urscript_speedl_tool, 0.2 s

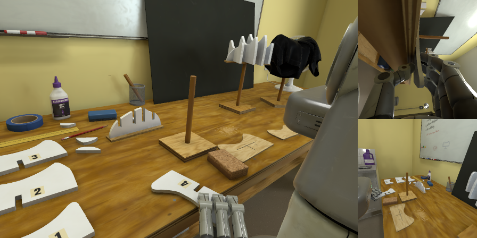R 103 351 367, 4 -12 99, 0 -99 -12, 4, tips 0 -16 175, 30 11 177, 0 11 177, -30 9 178. Camera 359, 2 37 93, 100 -6 0

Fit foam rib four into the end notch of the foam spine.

speedl(in_tool([-0.002, 0.016, 0.000, 0.00, 0.00, 0.00]), a=5)
rq_move(255)
set_thumb([0.000, 0.000, 0.000])
set_index([0.000, 0.000, 0.000])
set_middle([0.000, 0.000, 0.000])
set_ring([0.000, 0.000, 0.000])
